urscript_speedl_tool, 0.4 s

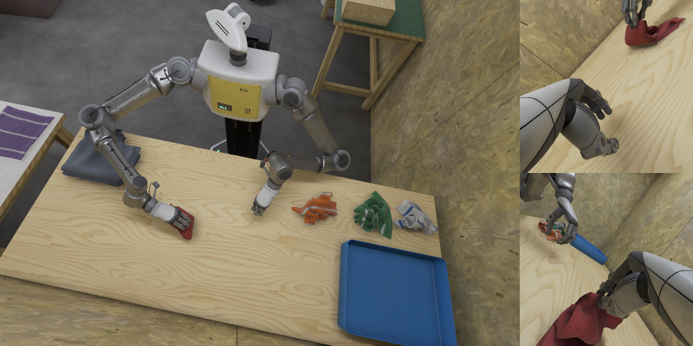R -238 1059 248, 50 83 -25, 75 -55 -36, 0, tips 17 42 134, 26 59 137, 6 58 139, -11 52 132. L 82 1075 341, 0 100 0, 54 0 84, 43, tips 14 -21 134, 25 -80 135, 6 -81 135, -11 -81 131. Base. Camera 1150, 7 90 42, 100 -8 0

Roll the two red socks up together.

speedl(in_tool([0.007, -0.050, -0.034, -0.54, -0.14, 0.16]), a=5) # right
rq_move(255) # right
set_thumb([0.000, 0.000, 0.000]) # right
set_index([-0.003, 0.000, 0.001]) # right
set_middle([0.000, 0.000, 0.000]) # right
set_ring([0.000, 0.000, 0.000]) # right
speedl(in_tool([0.001, 0.000, 0.000, 0.00, 0.00, 0.00]), a=5) # left
rq_move(149) # left
set_thumb([0.000, 0.000, 0.000]) # left
set_index([0.000, 0.000, 0.000]) # left
set_middle([0.000, 0.000, 0.000]) # left
set_ring([0.000, 0.000, 0.000]) # left
set_base([0.000, 0.000, 0.000])
